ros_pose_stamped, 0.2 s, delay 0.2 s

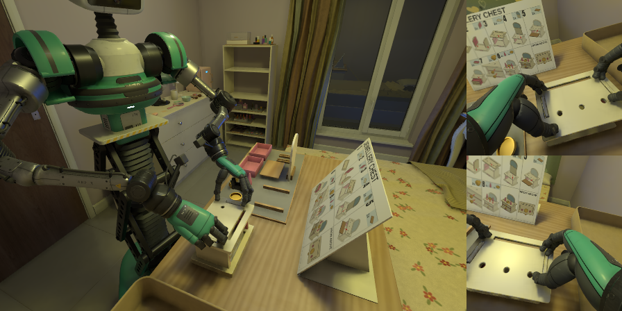R 529 -108 126, -4 42 -91, 99 10 0, 43, tips 16 17 125, 24 76 125, 7 73 124, -10 40 66, -22 39 60. L 482 28 126, 18 -40 -90, -94 -35 -3, 72, tips 15 -3 124, 24 -91 125, 9 -89 125, -10 -40 66, -22 -39 59. Base. Camera 840 -406 575, -55 69 -46, 78 62 -1
right_pose: {position: {x: 0.5290, y: -0.1080, z: 0.1265}, orientation: {x: -0.653, y: -0.725, z: -0.146, w: 0.162}}
right_gripper: {position: 0.0429}
right_thumb: {thumb_x: 0.0156, thumb_y: 0.0169, thumb_z: 0.1248}
right_index: {index_x: 0.0236, index_y: 0.0760, index_z: 0.1254}
right_middle: {middle_x: 0.0067, middle_y: 0.0734, middle_z: 0.1245}
right_ring: {ring_x: -0.0097, ring_y: 0.0400, ring_z: 0.0662}
right_little: {little_x: -0.0216, little_y: 0.0391, little_z: 0.0596}
left_pose: {position: {x: 0.4819, y: 0.0278, z: 0.1258}, orientation: {x: 0.799, y: -0.558, z: 0.192, w: 0.115}}
left_gripper: {position: 0.0720}
left_thumb: {thumb_x: 0.0149, thumb_y: -0.0032, thumb_z: 0.1241}
left_index: {index_x: 0.0242, index_y: -0.0909, index_z: 0.1253}
left_middle: {middle_x: 0.0085, middle_y: -0.0894, middle_z: 0.1248}
left_ring: {ring_x: -0.0098, ring_y: -0.0403, ring_z: 0.0663}
left_little: {little_x: -0.0216, little_y: -0.0391, little_z: 0.0594}
base: {forward: 0.0000, left: 0.0000, turn_left: 0.000}

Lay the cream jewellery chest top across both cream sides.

right_pose: {position: {x: 0.5220, y: -0.1040, z: 0.0964}, orientation: {x: -0.655, y: -0.723, z: -0.120, w: 0.185}}
right_gripper: {position: 0.0483}
right_thumb: {thumb_x: 0.0154, thumb_y: 0.0170, thumb_z: 0.1248}
right_index: {index_x: 0.0241, index_y: 0.0764, index_z: 0.1253}
right_middle: {middle_x: 0.0037, middle_y: 0.0849, middle_z: 0.1305}
right_ring: {ring_x: -0.0097, ring_y: 0.0400, ring_z: 0.0668}
right_little: {little_x: -0.0205, little_y: 0.0387, little_z: 0.0596}
left_pose: {position: {x: 0.4811, y: 0.0299, z: 0.0975}, orientation: {x: 0.806, y: -0.552, z: 0.163, w: 0.138}}
left_gripper: {position: 0.0749}
left_thumb: {thumb_x: 0.0155, thumb_y: -0.0033, thumb_z: 0.1241}
left_index: {index_x: 0.0248, index_y: -0.0907, index_z: 0.1253}
left_middle: {middle_x: -0.0024, middle_y: -0.0952, middle_z: 0.1286}
left_ring: {ring_x: -0.0099, ring_y: -0.0403, ring_z: 0.0666}
left_little: {little_x: -0.0213, little_y: -0.0391, little_z: 0.0589}
base: {forward: 0.0001, left: 0.0000, turn_left: 0.000}
